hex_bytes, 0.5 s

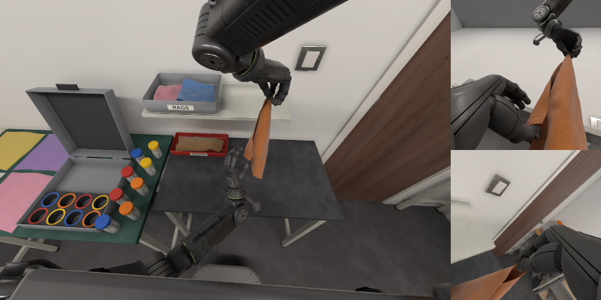R 111 237 357, 24 97 10, 89 -26 38, 0, tips 12 38 105, 19 43 106, 2 40 106, -10 38 102, -23 40 92. L 64 448 341, 48 -31 82, 66 74 -11, 35, tips 12 -16 104, 17 -63 105, 3 -64 105, -11 -63 102, -23 -64 92. Base. Camera 710, 0 78 63, 100 0 0

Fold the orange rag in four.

800800800800800800FFF80080080080080080080080080080080080080080080085F7A382D8008008009BA7FE7F47FF8078228008018167FF8008048008017FE800800800800
